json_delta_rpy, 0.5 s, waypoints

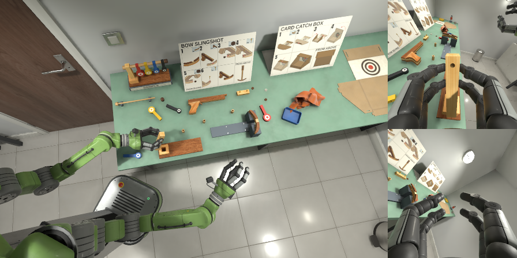R 519 -565 1159, 97 -22 11, -20 -42 88, 30, tips 18 -23 147, 18 23 146, -18 23 146, -18 -23 147. L 503 -174 1029, 52 -78 -34, -77 -60 21, 17, tips 18 16 146, 18 -17 146, -18 -17 146, -18 17 146. Base. Camera 344 -430 2052, 26 12 -96, 42 -91 0

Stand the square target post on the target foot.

{"right": {"position": {"x": 0.1, "y": 0.0, "z": -0.1}, "index": {"index_x": 0.0, "index_y": 0.1, "index_z": 0.3}, "middle": {"middle_x": 0.0, "middle_y": 0.1, "middle_z": 0.3}, "ring": {"ring_x": 0.0, "ring_y": -0.2, "ring_z": 0.2}}, "left": {"position": {"x": 1.3, "y": -17.0, "z": -8.0}, "rotation": {"roll": -6.0, "pitch": -3.3, "yaw": 1.1}, "grip": 0.02, "thumb": {"thumb_x": 0.0, "thumb_y": -22.9, "thumb_z": -11.2}, "index": {"index_x": 0.0, "index_y": 33.9, "index_z": -18.0}, "middle": {"middle_x": 0.0, "middle_y": 33.2, "middle_z": -18.3}, "ring": {"ring_x": 0.0, "ring_y": -33.0, "ring_z": -18.1}}, "base": {"forward": 0.4, "left": -0.2, "turn_left": 0.0}}
